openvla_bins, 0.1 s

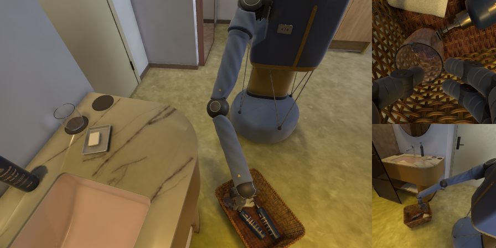R 294 490 1239, -17 55 82, 4 84 -55, 23, tips 0 -24 176, 15 22 178, -15 22 178. Camera 1436, -10 -61 -79

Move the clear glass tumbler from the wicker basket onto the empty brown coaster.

127 134 134 128 128 128 29 128 131 127 128 125 127 128 125 127
